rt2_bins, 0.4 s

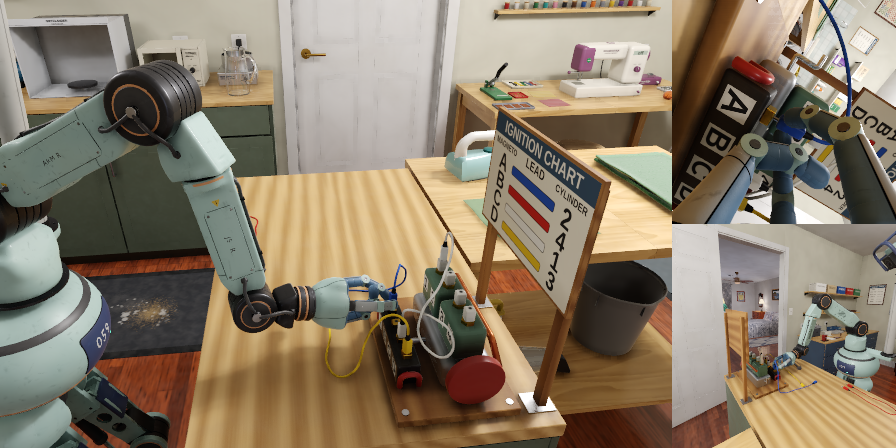R 635 -116 942, 96 16 -22, 22 3 97, 19, tips 0 28 103, 12 2 145, -11 4 145. Base. Camera 452 -806 1514, 11 86 -50, 99 -13 -1

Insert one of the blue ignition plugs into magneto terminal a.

0 127 128 126 128 128 117 218 128 128 128 128 128 128 128 128 128 128 128 128
